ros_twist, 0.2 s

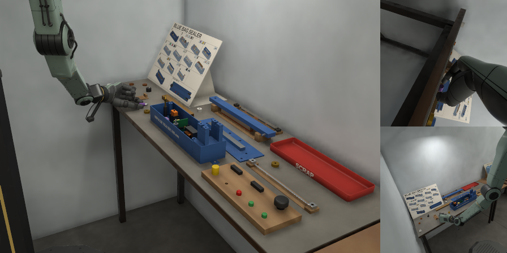R 500 263 12, 83 -42 -36, 46 89 3, 16, tips 19 31 149, 20 81 150, 8 52 89, -13 48 80. Base. Camera -225 -1154 671, 51 74 -43, 83 -56 2

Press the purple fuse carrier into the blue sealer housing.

twist: {linear: {x: 0.000, y: -0.001, z: -0.006}, angular: {x: 0.00, y: 0.00, z: 0.00}}
gripper: {position: 0.015}
thumb: {thumb_x: 0.000, thumb_y: 0.000, thumb_z: 0.000}
index: {index_x: 0.000, index_y: 0.000, index_z: 0.000}
middle: {middle_x: 0.000, middle_y: 0.000, middle_z: 0.000}
ring: {ring_x: 0.000, ring_y: 0.000, ring_z: 0.000}
cmd_vel: {linear: {x: 0.000, y: 0.000}, angular: {z: 0.00}}
